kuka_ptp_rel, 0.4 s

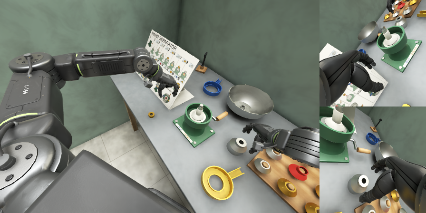R joints 107 56 -124 130 45 -53 77, 459 -162 888, 0 1 -100, 96 27 0, 69, tips 12 -2 105, 20 80 105, 5 80 105, -8 34 55, -17 33 50. L joints 85 64 -90 112 88 -49 -3, 502 197 923, 0 0 -100, -64 77 0, 46, tips 12 -10 105, 20 -68 105, 5 -69 105, -8 -34 55, -18 -33 50. Torso joints 674. Base. Head 28 50. Camera 121 36 1339, 56 30 -77, 47 -88 0

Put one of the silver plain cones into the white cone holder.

R: PTP_REL {A1 -7.12, A2 15.43, A3 -0.02, A4 -3.26, A5 -0.60, A6 11.80, A7 -20.10}
L: PTP_REL {A1 0.18, A2 -0.05, A3 0.10, A4 -0.06, A5 0.20, A6 -0.23, A7 -0.02}
SET_torso({t1 -1.8})
